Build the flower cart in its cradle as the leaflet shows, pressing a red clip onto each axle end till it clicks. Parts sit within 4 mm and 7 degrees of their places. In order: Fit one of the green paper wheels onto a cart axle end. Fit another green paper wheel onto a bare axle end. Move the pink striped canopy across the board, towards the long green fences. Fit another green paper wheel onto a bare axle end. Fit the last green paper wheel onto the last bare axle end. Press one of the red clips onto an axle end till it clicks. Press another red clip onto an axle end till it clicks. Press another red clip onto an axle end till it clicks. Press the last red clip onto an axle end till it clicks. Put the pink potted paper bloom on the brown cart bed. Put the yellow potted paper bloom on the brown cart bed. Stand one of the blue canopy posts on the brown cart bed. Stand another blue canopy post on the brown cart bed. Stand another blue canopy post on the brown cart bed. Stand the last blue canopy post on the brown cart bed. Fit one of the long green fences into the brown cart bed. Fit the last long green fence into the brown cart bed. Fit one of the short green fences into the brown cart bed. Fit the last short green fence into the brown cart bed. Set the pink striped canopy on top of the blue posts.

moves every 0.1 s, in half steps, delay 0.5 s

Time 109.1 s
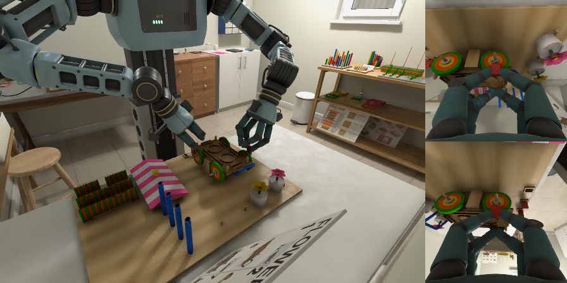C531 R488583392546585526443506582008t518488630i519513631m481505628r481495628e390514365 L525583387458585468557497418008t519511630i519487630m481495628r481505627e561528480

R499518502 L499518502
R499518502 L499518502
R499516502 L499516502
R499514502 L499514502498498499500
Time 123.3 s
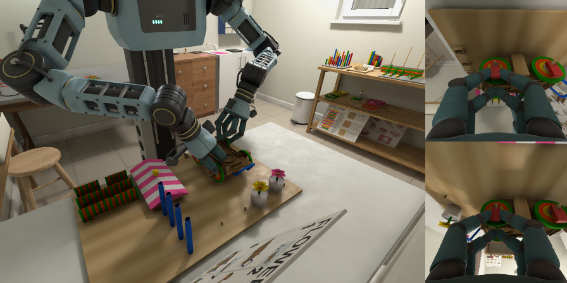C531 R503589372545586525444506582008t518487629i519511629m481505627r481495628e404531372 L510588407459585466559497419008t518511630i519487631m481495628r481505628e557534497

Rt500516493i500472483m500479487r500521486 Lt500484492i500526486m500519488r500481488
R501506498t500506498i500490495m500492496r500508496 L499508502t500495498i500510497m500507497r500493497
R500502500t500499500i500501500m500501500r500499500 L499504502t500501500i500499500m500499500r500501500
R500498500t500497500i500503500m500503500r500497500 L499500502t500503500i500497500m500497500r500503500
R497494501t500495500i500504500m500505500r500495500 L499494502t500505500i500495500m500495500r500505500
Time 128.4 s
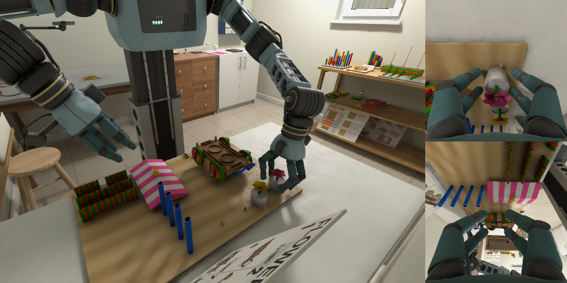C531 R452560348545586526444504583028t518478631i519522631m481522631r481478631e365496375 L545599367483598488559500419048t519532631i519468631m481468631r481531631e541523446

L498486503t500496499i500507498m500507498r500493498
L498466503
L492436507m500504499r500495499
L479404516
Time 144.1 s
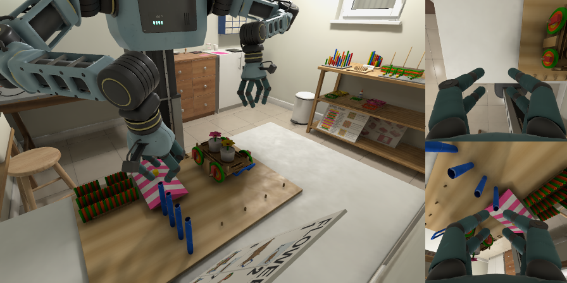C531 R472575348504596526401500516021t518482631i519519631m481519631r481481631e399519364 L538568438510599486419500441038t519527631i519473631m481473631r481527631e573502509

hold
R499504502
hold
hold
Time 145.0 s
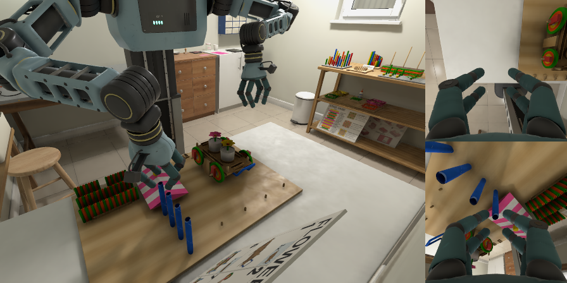C531 R472581348505597525401500516021t518482631i519519631m481519631r481481631e400520365 L538568438510599486419500441038t519527631i519473631m481473631r481527631e573502509

Rt500505500i500495500m500495500r500505500
Ri500495500m500495500r500505500
Rt500499500i500500499m500495500r500505500
Ri500500499m500495500r500505500
Rm500495500r500505500
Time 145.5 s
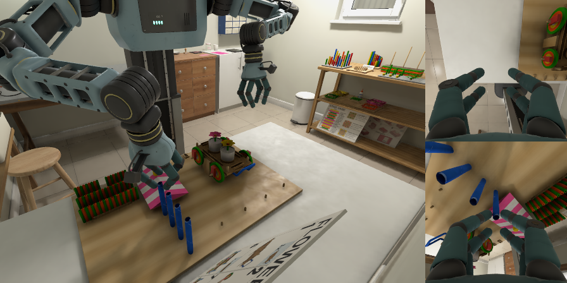C531 R472581348505597525401500516013t518486631i519515631m481515631r481485631e400520365 L538568438510599486419500441038t519527631i519473631m481473631r481527631e573502509

Rt500504499i500495499m500498499r500503499
R499496502t500506498i500492498m500496497r500504497
R499482502r500504497
R499464502
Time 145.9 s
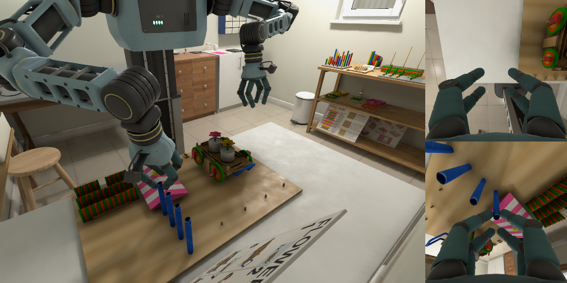C531 R472581348505597525401500516010t518488632i519514632m481509631r481491631e400520365 L538568438510599486419500441038t519527631i519473631m481473631r481527631e573502509

R499446502
R501436505
R519434515m500496499
R540436530
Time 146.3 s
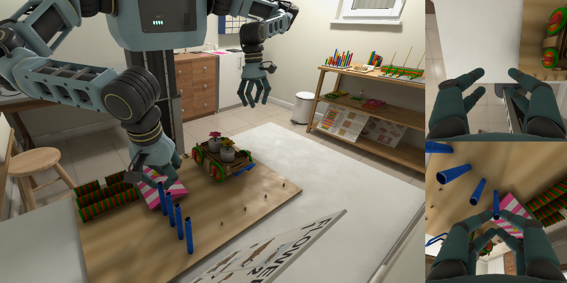C531 R472581348505597525401500516008t518488631i519513631m481507630r481493631e400520365 L538568438510599486419500441038t519527631i519473631m481473631r481527631e573502509

R571436550
R597434564
R615436577
R623442584
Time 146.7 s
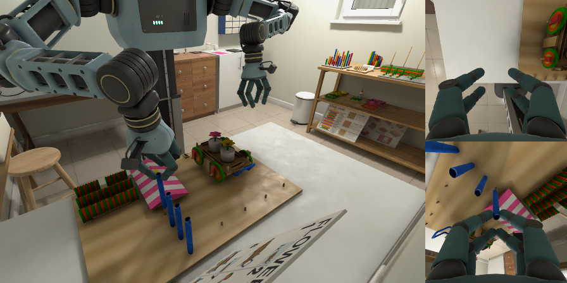C531 R472574348505597525401501516008t518489631i519513631m481506630r481493630e399518364 L538568438510599486419500441038t519527631i519473631m481473631r481527631e573502509

R628450587
R629460589500500500500
R632470591
R632480591
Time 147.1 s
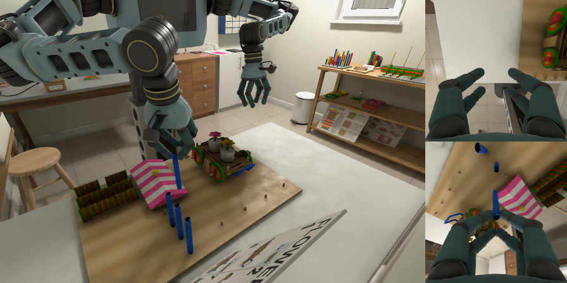C531 R483563355505597525401500516008t518489631i519513631m481506630r481493630e405517363 L538568438510599486419500441038t519527631i519473631m481473631r481527631e573502509

R625494587
R612510578
R578526556
R544536532
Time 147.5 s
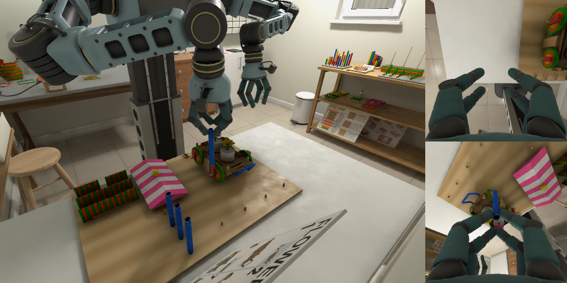C531 R500557366504597525401500516008t518489631i519513631m481506630r481493630e423517363 L538568438510599486419500441038t519527631i519473631m481473631r481527631e573502509

R515532513
R502524504
R497514501
Ri500492497
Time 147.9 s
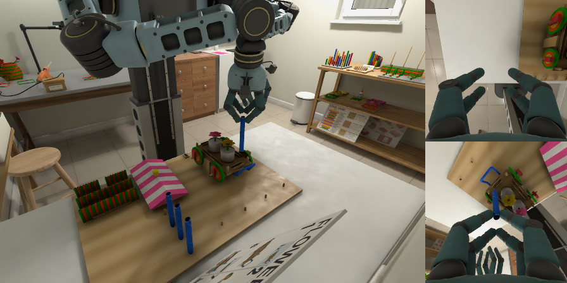C531 R522555381503597526401499516008t518489631i519513631m481506630r481493630e442514369 L538568438510599486419500441038t519527631i519473631m481473631r481527631e573502509

hold
hold
hold
hold
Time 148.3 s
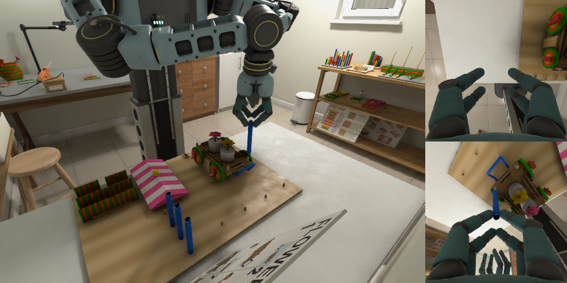C531 R526560384504597525401500516008t518489631i519513631m481506630r481493630e447515372 L538568438510599486419500441038t519527631i519473631m481473631r481527631e573502509

hold
hold
R496500500
hold
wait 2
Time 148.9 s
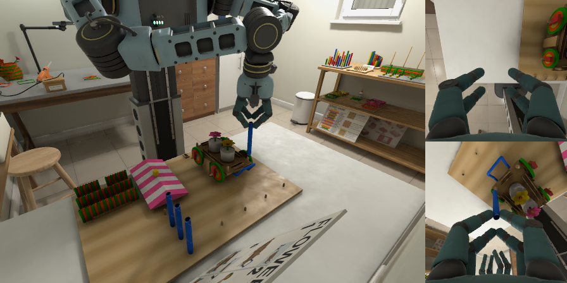C531 R526561384504597525401500516008t518489631i519513631m481506630r481493630e447516372 L538568438510599486419499441038t519527631i519473631m481473631r481527631e573502509

R497502498501500503500
R497506498
R497510498501500503500
R496516500
R496520500
R496524500
R497524501
R497520501
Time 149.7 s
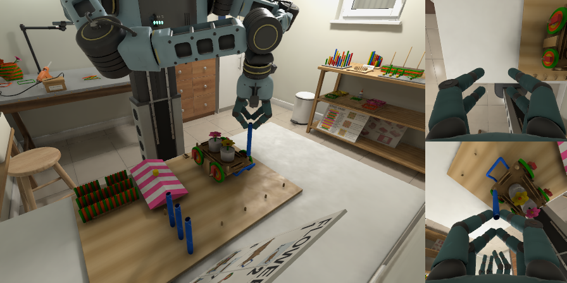C531 R526561383503597526401499516008t518489631i519513631m481506630r481493630e447516372 L538568438510599486419499441038t519527631i519473631m481473631r481527631e573502509

R497514501
hold
hold
hold
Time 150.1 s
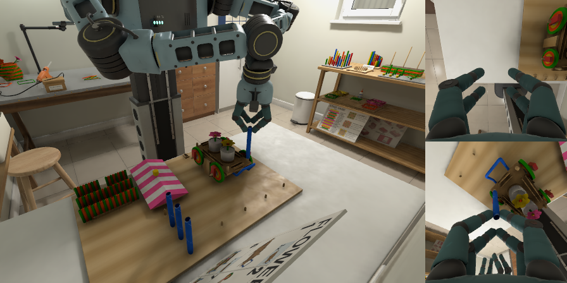C531 R526564383503597526401498516008t518489631i519513631m481506630r481493630e447516373 L538568438510599486419499441038t519527631i519473631m481473631r481527631e573502509

hold
R497498501t500502499i500496498m500498499r500502499
R497496501t500499500i500501500m500499500r500499500
R497494501t500498500i500502500m500502500r500498500
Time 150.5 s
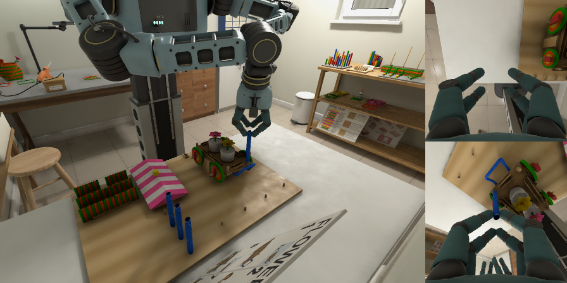C531 R526567383503597526401498516008t518489631i519513631m481506630r481493630e447517373 L538568438510599486419499441038t519527631i519473631m481473631r481527631e573502509

R496490500t500496500i500504500m500505500r500496500
R496478500t500492500i500508500m500511500r500491500
R490462494t500494500i500506500m500511501r500491501
R464456470i500503500r500492501
R431458440e442496465
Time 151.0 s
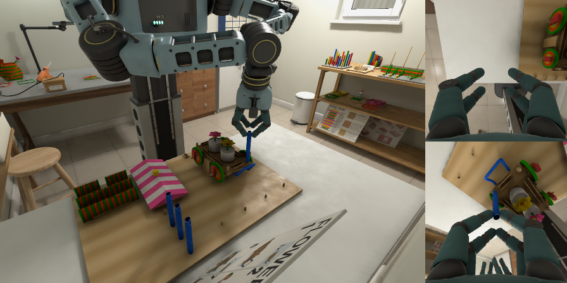C531 R526567383503597526401498516009t518488631i519513631m481506630r481493630e447517373 L538568438510599486419499441038t519527631i519473631m481473631r481527631e573502509

R399474410m500502500
R380488395
R369504386
R367516385500500500500
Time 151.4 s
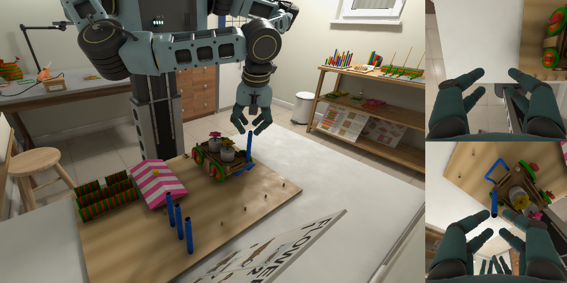C531 R525564383503597526401499516022t518481631i519519631m481514631r481486631e447517373 L538568438510599486419499441038t519527631i519473631m481473631r481527631e573502509

R367526385
R369534386
R373544391500500500500
R385554400
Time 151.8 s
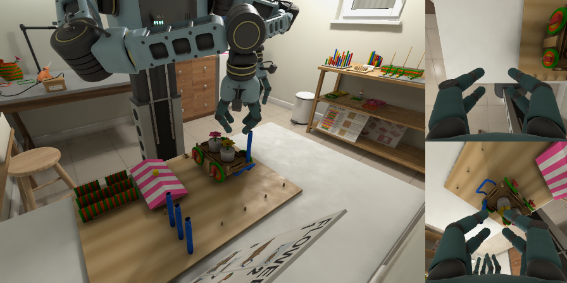C531 R514559372503597525401499516023t518480631i519520631m481519631r481481631e436516366 L538568438509599486419499441038t519527631i519473631m481473631r481527631e573502509

R414562425
R443560454
R471546479
R488528493
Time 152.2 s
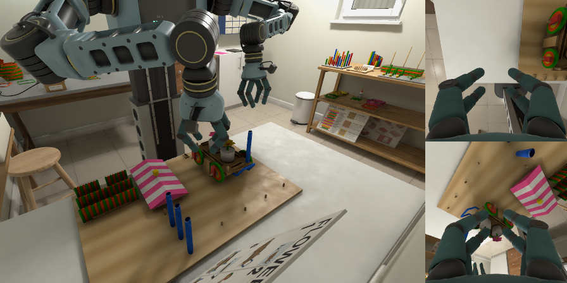C531 R496562356504597526401500516023t518480631i519520631m481519631r481481631e418516362 L538568438509599486419499441038t519527631i519473631m481473631r481527631e573502510

R496514500
hold
R499502502
hold
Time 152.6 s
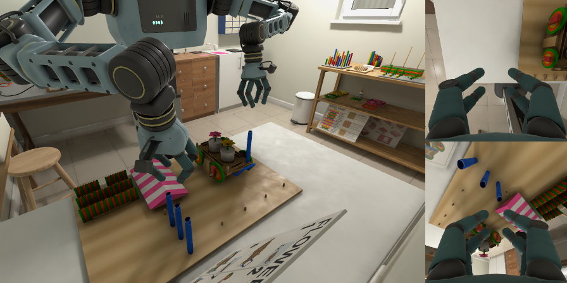C531 R479571341504596526401500516023t518480631i519520631m481519631r481481631e409516362 L538568438510599486419500441038t519527631i519473631m481473631r481527631e573502510

hold
hold
hold
hold
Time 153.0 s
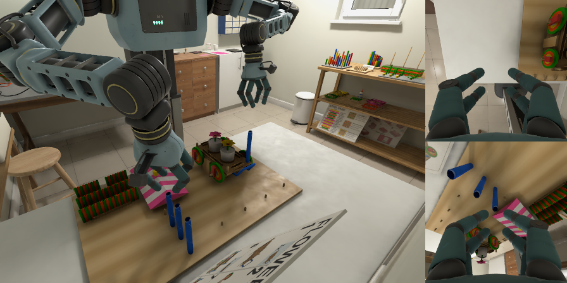C531 R478575340504597526401500516023t518480631i519520631m481519631r481481631e408517362 L538568438510599486419499441038t519527631i519473631m481473631r481527631e573502509

R501498503
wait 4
R498512503
R498526503
R498532503
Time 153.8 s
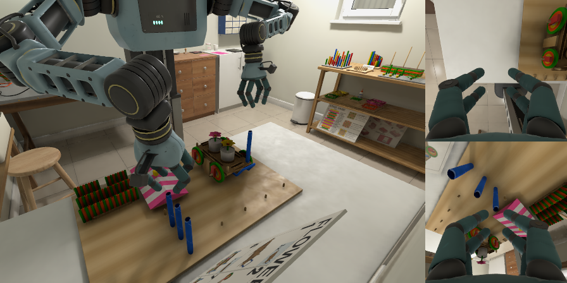C531 R478575340504597526401500516023t518480631i519520631m481519631r481481631e408517362 L538568438510599486419500441038t519527631i519473631m481473631r481527631e573502509

R499530502
R499520502499500497500
R499510502
hold
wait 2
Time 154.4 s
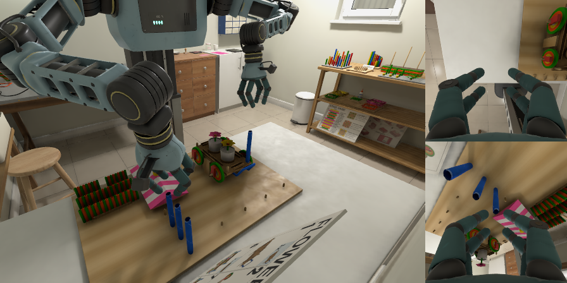C531 R478578340504597526401499516023t518480631i519520631m481519631r481481631e409518363 L538568438510599486419500441038t519527631i519473631m481473631r481527631e573502509

Rt500505500i500494500m500495500r500506500
hold
Rt500505500i500494500m500495500
Rt500505500i500494500m500495500r500506500
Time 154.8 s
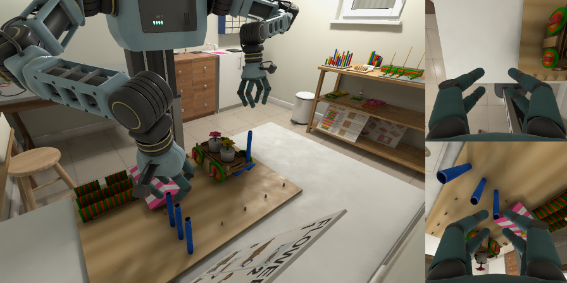C531 R478581340505597526401500516023t518480631i519520631m481519631r481481631e409519363 L538568438510599486419500441038t519527631i519473631m481473631r481527631e573502509

Rt500505500i500494500m500495500r500506500
Rt500505500i500494500m500495500r500506500
Rt501500500i500499499m500495500r500506500
Rm500495500r500505500
Rm500495500
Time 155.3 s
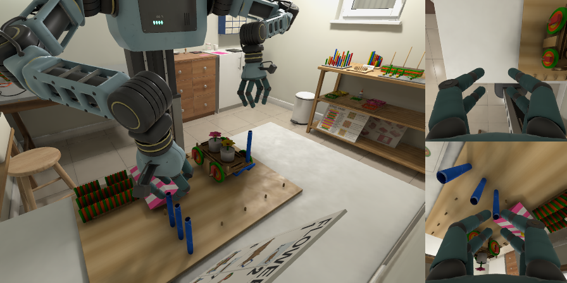C531 R478581340505597525401501516015t518484631i519515631m481515631r481486631e409519363 L538568438510599486419500441038t519527631i519473631m481473631r481527631e573502509

Rt500506498i500492498m500496498r500504498
Rt500507498i500491498m500495497r500506497
hold
R499490502i500492497r500505497
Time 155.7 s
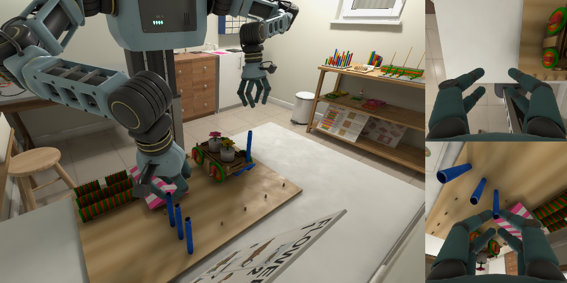C531 R478581340505597525401501516008t518488632i519512632m481509631r481493631e409519363 L538568438510599486419500441038t519527631i519473631m481473631r481527631e573502509

R499474502
R499456502t500504498m500496498r500504498
R499440502
R498430512
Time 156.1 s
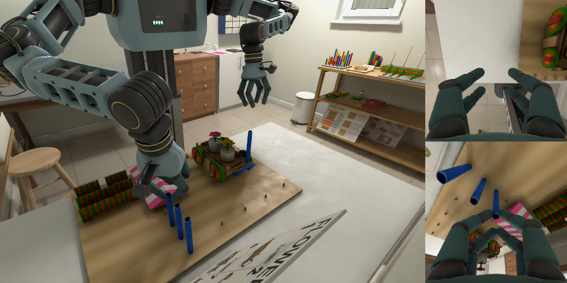C531 R478581340505597525401501516007t519488631i519512632m481507631r481494631e409519363 L538568438510599486419500441038t519527631i519473631m481473631r481527631e573502509

R495422534
R492414562
R490402591
R491400617e469490501
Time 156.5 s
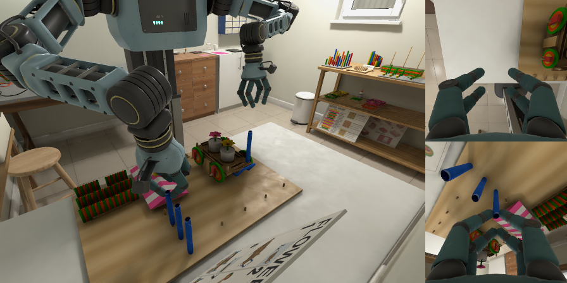C531 R478578340505597525401501516006t519489631i519511632m481507631r481495631e408518363 L538568438510599486419500441038t519527631i519473631m481473631r481527631e573502509

R497408639
R507426654i501492497
R518450662i501492497r500505498
R534472667503498502500i501492497
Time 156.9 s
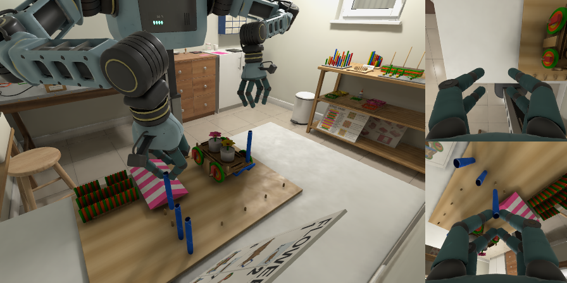C531 R478567344505597525401501516006t519489631i519511632m481507631r481495631e405515362 L538568438510599486419499441038t519527631i519473631m481473631r481527631e573502509

R548490666i501492497
R564504663
R576516656
R589526647i501492497
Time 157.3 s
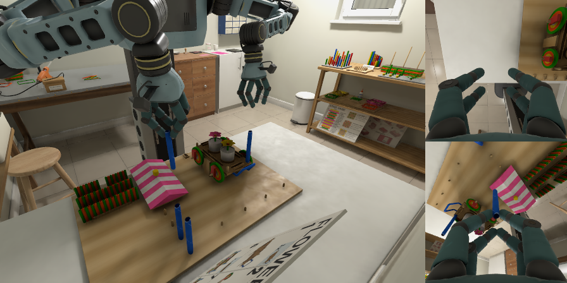C531 R477553362505597524401501516006t519489631i519511632m481507631r481495631e400513362 L538568438510599486419500441038t519527631i519473631m481473631r481527631e573502509

R599534637i501492497
R590540613i501492497
R566546582t499505499i502492497
R538542550i502492497
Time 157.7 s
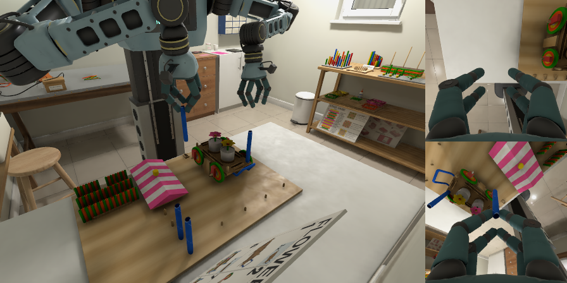C531 R484550387504597525401500516006t519489631i519511632m481508631r481495631e409517363 L538568438510599486419500441038t519527631i519473631m481473631r481527631e573502509

R519532527i502492497
R507520511i502492497
R501510505t500504498i502493497r500504498
Ri502493497
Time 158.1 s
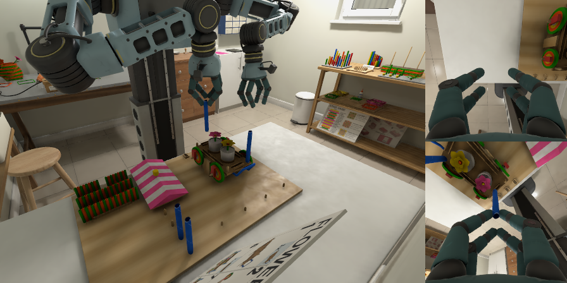C531 R498554408503597525401499515006t519489631i519511632m481508631r481495631e427523367 L538568438510599486419500441038t519527631i519473631m481473631r481527631e573502509

R499502502i502493497
Ri502493497
Ri502493498
Ri501493498
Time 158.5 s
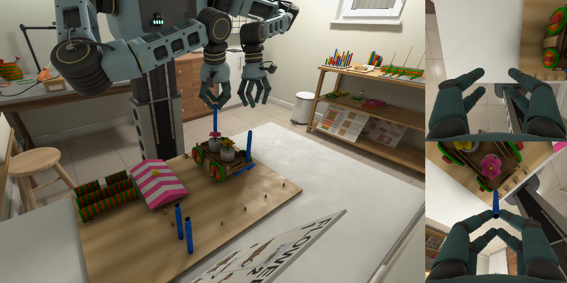C531 R503560414504597526401500515006t518489632i519511632m481508631r481495631e433525370 L538568438510599486419500441038t519527631i519473631m481473631r481527631e573502509

Ri501493498
Ri501492497
Ri501492497
Ri501492497
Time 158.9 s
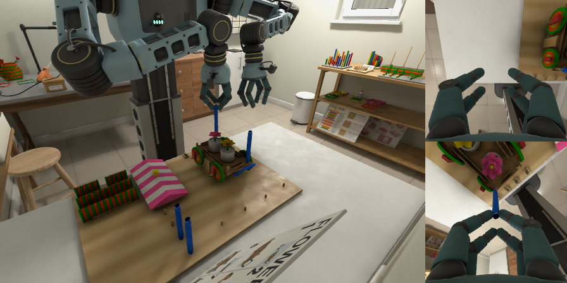C531 R503561414504597526401500516006t518489631i519511632m481508631r481495631e433525371 L538568438510599486419499441038t519527631i519473631m481473631r481527631e573502509

R496500500i501493497
Ri501493497
Ri501493497
Ri501493497
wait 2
R498502499501500503500
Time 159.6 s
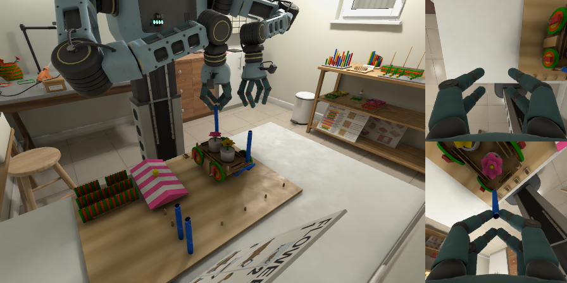C531 R503561414504597526401500516006t518489631i519511632m481508631r481495631e433525371 L538568438510599486419499441038t519527631i519473631m481473631r481527631e573502509

R497506498500500504500
R497512498
R497516498
R498520499
R497524501
R497524501
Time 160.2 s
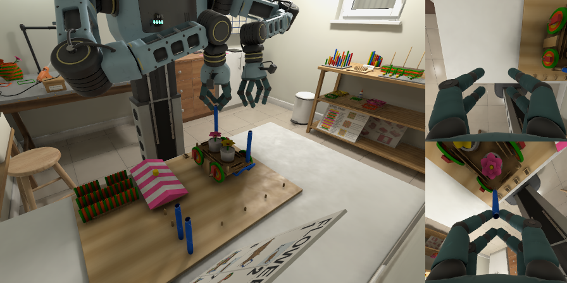C531 R503561414504597526401500516006t518489631i519511632m481508631r481495631e433525371 L538568438510599486419499441038t519527631i519473631m481473631r481527631e573502509

R497522501
hold
hold
R497502501
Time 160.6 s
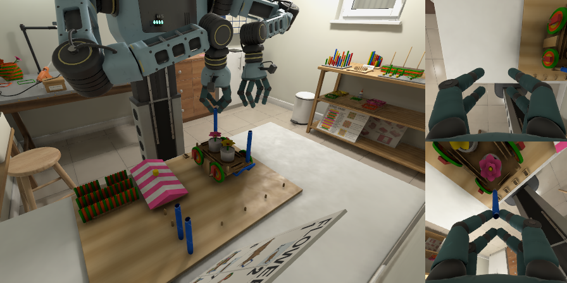C531 R503563414502597526401498515006t518489631i519511632m481508631r481495631e433526371 L538568438510599486419499441038t519527631i519473631m481473631r481527631e573502509

hold
hold
R497498501t500502499i500496498m500498499r500502499
R497496501t500499500i500499500m500499500r500499500
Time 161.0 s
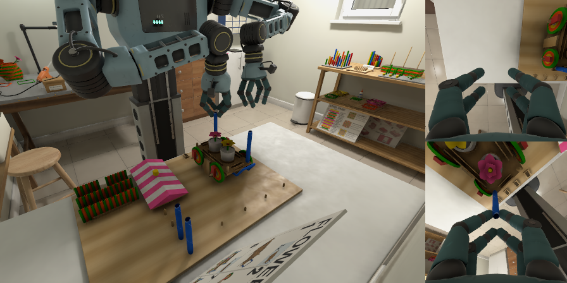C531 R503567414502597526401498516006t518489631i519511632m481508631r481495631e432527372 L538568438510599486419499441038t519527631i519473631m481473631r481527631e573502509

Rt500498500i500502500m500502500r500498500
R497494501t500496500i500504500m500505500r500496500
R497488501t500492500i500509500m500510500r500488500
R496480495i500507499m500509500
R491464476t500497500m500507500
R485454450i500501499
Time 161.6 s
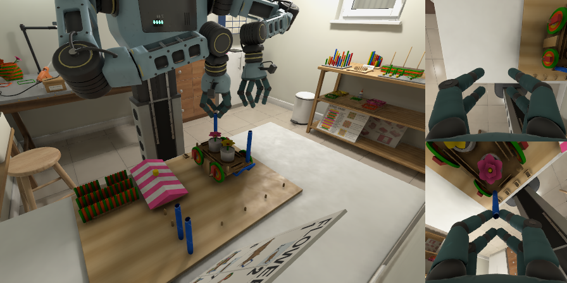C531 R503567414502597526401498516008t518488631i519512632m481508631r481494631e432527372 L538568438510599486419499441038t519527631i519473631m481473631r481527631e573502509

R476458408
R468472374
R462488349
R458498340
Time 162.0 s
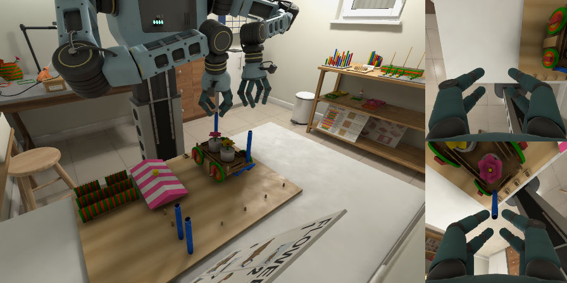C531 R503566414502597526401498516018t518482631i519517632m481514631r481488631e432526371 L538568438510599486419499441038t519527631i519473631m481473631r481527631e573502509

R457506337t501500500
R457510337
R458516336498500499500
R458520336
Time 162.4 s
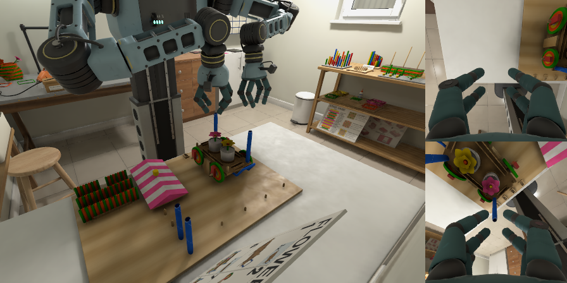C531 R501560403502597526401498516022t518481631i519519631m481519631r481481631e427522367 L538568438509599486419499441038t519527631i519473631m481473631r481527631e573502509

R458526336
R459532338498502496500
R459540345
R462548356
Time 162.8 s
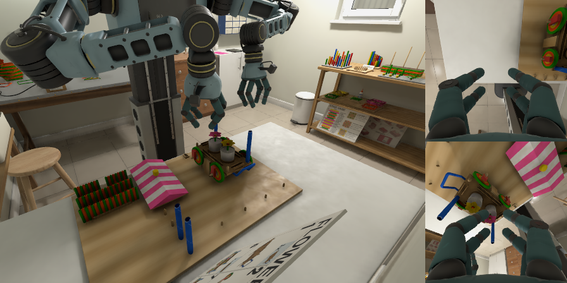C531 R495560378502596526401498515022t519481631i519519631m481519631r481481631e418518363 L538568438510599486419499441038t519527631i519473631m481473631r481527631e573502509

R469556393
R480558431
R489544466
R496528486
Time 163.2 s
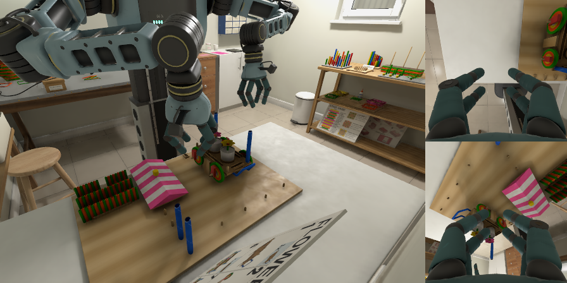C531 R489564353503596527401499515022t519481631i519519631m481519631r481481631e414514361 L538568438510599486419499441038t519527631i519473631m481473631r481527631e573502509

hold
hold
R499502502
hold
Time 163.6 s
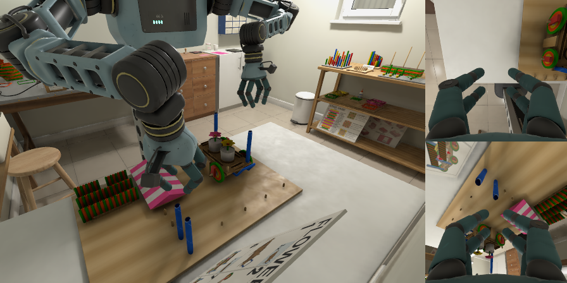C531 R484571334504596527401500516022t519481631i519519631m481519631r481481631e417513361 L538568438510599486419500441038t519527631i519473631m481473631r481527631e573502509

hold
hold
hold
hold
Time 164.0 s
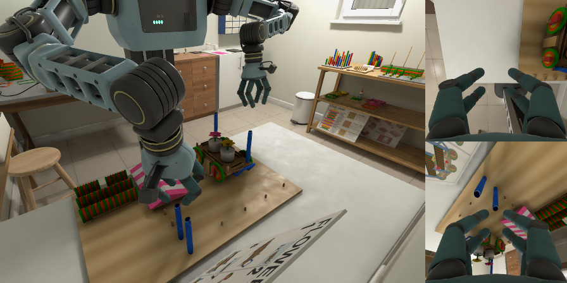C531 R484575332504596526401500516022t519481631i519519631m481519631r481481631e418514361 L538568438510599486419500441038t519527631i519473631m481473631r481527631e573502509

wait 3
R498512503
R498524503
R498532503
R498530503
R498520503
hold
R499504502
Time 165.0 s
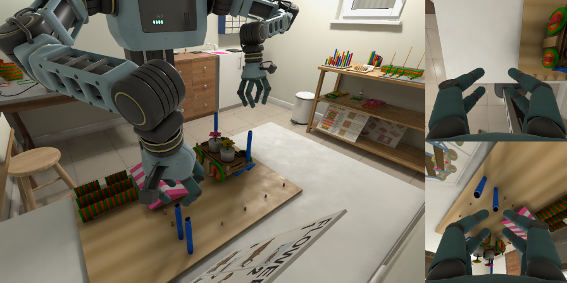C531 R484576332504597525401500516022t519481631i519519631m481519631r481481631e418514361 L538568438510599486419500441038t519527631i519473631m481473631r481527631e573502509

R499500502
hold
hold
Rt500505500i500496500m500496500r500505500
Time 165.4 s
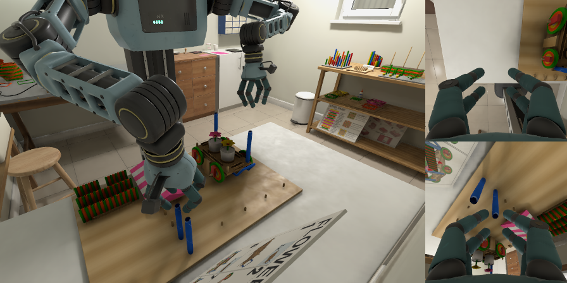C531 R484580332504597526401500516022t519481631i519519631m481519631r481481631e419516362 L538568438510599486419500441038t519527631i519473631m481473631r481527631e573502509

hold
Rt500505500i500496500r500505500
Rt500505500i500496500m500496500r500505500
Rt500505500i500496500m500496500r500505500
Rt500505500i500496500m500496500r500505500
Rt500501500i500501500m500496500r500505500
